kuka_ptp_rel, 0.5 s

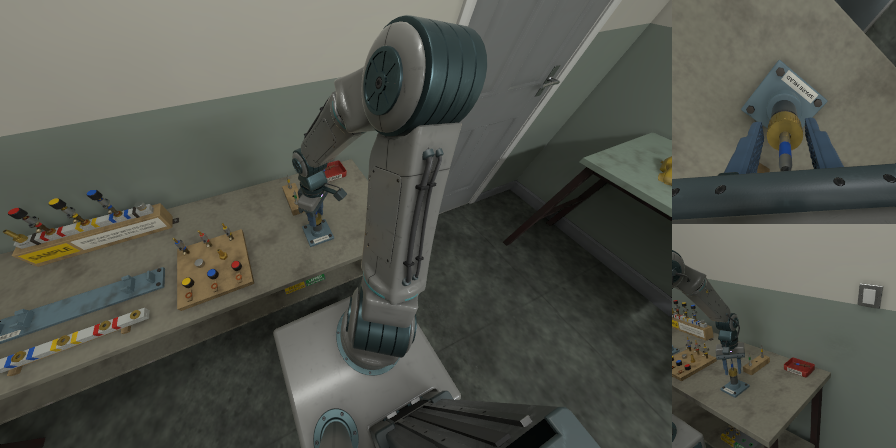R joints 33 18 37 128 -16 40 -28, 434 -1 92, -1 1 -100, -69 72 1, 42. Torso joints 511. Camera -9 121 664, 55 -24 -80, -40 -92 0

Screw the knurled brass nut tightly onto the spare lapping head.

PTP_REL {A1 11.85, A2 4.44, A3 14.92, A4 -0.37, A5 -9.47, A6 3.16, A7 -53.98}
SET_torso({t1 -1.5})
